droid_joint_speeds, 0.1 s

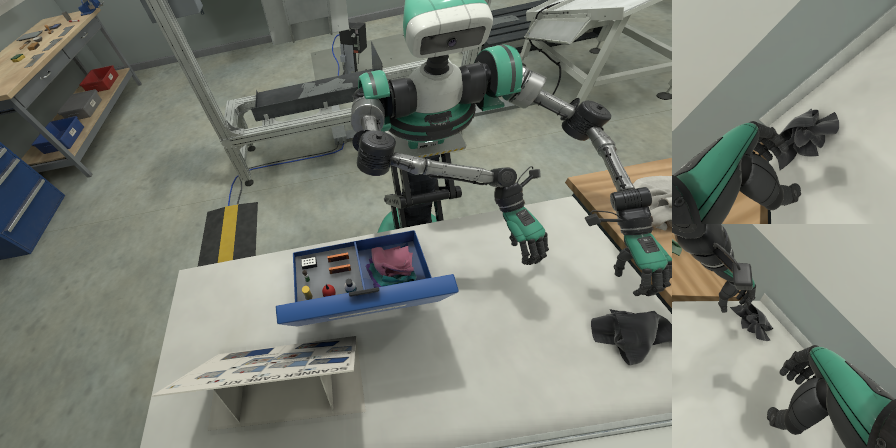R joints 103 12 -104 89 -128 57 -106, 561 106 995, 17 5 -98, 93 33 17, 50, tips 15 14 124, 21 79 125, 4 79 126, -13 80 121, -27 82 109. L joints 62 52 -57 77 46 -45 29, 679 342 936, 24 2 -97, -97 -1 -24, 50, tips 15 -14 125, 21 -79 125, 4 -79 126, -13 -80 122, -27 -82 109. Torso joints 280. Base. Camera 974 -364 1781, -62 -4 -78, 12 98 -14

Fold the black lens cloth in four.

[0.00, 0.00, 0.00, 0.00, 0.00, 0.00, 0.00, 0.48, 0.000, 0.000, 0.000, 0.000, 0.000, 0.000, 0.000, 0.000, 0.000, 0.000, 0.000, 0.000, 0.000, 0.000, 0.000, 0.15, -0.24, -0.07, -0.29, 0.20, -0.34, -0.25, 0.48, 0.000, 0.000, 0.000, 0.000, 0.000, 0.000, 0.000, 0.000, 0.000, 0.000, 0.000, 0.000, 0.000, 0.000, 0.000, 0.000, 0.000, 0.000, 0.00]
